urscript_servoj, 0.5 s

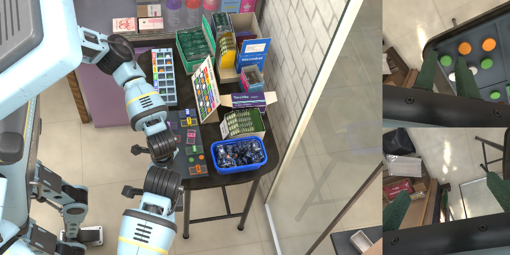R joints 73 39 -67 116 70 -102 70, 400 -164 949, 0 0 -100, 0 100 0, 110. L joints 61 19 -84 85 49 -78 36, 397 65 722, 1 0 -100, 53 85 0, 26. Torso joints 490. Base. Camera 415 -580 2066, 5 52 -85, 100 -6 2
servoj([1.2823, 0.6769, -1.1684, 2.0252, 1.2190, -1.7862, 1.2265]) # right
rq_move(0) # right
servoj([1.0597, 0.3324, -1.4709, 1.4862, 0.8620, -1.3618, 0.6368]) # left
rq_move(194) # left
set_torso([0.490])
set_base([0.000, 0.000, 0.0000])

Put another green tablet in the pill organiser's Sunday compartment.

servoj([1.0585, 0.3313, -1.4713, 1.4839, 0.8608, -1.3605, 0.6361]) # left
rq_move(224) # left
set_base([0.000, 0.000, -0.0001])
